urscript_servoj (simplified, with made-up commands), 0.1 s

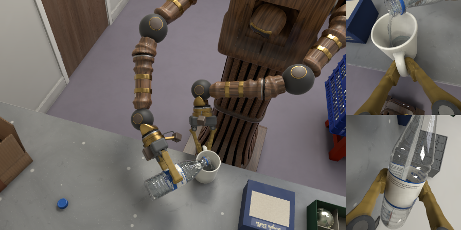R joints 76 24 64 48 34 -31 -35, 693 -113 119, 56 77 -31, 19 24 95, 56. L joints 67 -14 75 61 29 91 116, 526 -67 59, 65 35 -67, 48 -88 0, 6. Torso joints 423. Camera 1031 -15 888, -58 -20 -79, -39 92 5
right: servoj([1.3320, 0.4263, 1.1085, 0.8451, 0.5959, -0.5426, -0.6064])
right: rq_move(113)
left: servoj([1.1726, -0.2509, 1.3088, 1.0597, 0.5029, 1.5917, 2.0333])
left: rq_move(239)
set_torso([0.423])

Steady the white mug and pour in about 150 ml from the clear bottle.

right: servoj([1.3383, 0.4304, 1.1088, 0.8567, 0.5932, -0.5310, -0.6130])
right: rq_move(117)
left: servoj([1.1721, -0.2509, 1.3085, 1.0591, 0.5028, 1.5908, 2.0336])
left: rq_move(243)
